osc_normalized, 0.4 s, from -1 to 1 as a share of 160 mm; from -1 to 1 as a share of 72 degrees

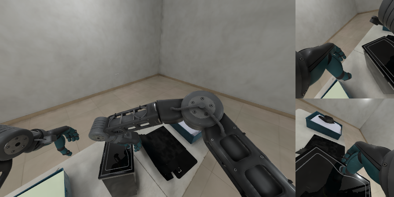R 538 -159 332, 3 -4 -100, -33 -94 3, 16, tips 15 28 124, 21 59 126, 5 59 125, -13 58 121. L 635 79 420, -5 -14 -99, -94 34 0, 57, tips 15 -11 124, 21 -83 125, 4 -83 125, -12 -84 122. Base. Head -34 32. Camera 234 -50 826, 70 -48 -53, -56 -83 0

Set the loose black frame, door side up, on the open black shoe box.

[0.003, 0.004, 0.023, 0.000, 0.000, 0.000, 0.56, -0.001, 0.030, 0.007, -0.001, -0.013, 0.004, -0.007, -0.011, 0.008, 0.000, 0.010, 0.000, 0.000, 0.000, 0.000, 0.000, 0.000, 0.000, -0.18, 0.000, 0.000, 0.000, 0.000, 0.000, 0.000, 0.000, 0.000, 0.000, 0.000, 0.000, 0.000, 0.000, 0.000, 0.000, 0.000, 0.000]
